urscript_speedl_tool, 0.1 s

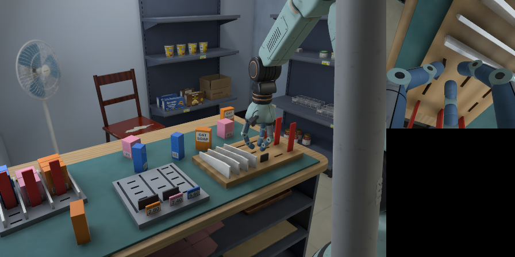R 204 422 828, -1 100 0, -53 0 85, 21, tips 0 -19 147, 16 9 146, -16 9 146. Base. Camera 1378, -1 40 92, 100 3 0

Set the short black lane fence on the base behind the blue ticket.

speedl(in_tool([-0.074, 0.002, 0.058, -0.02, -0.01, 0.00]), a=5)
rq_move(216)
set_thumb([0.000, 0.000, 0.000])
set_index([0.000, 0.000, 0.000])
set_middle([0.000, 0.000, 0.000])
set_base([0.000, 0.000, 0.00])
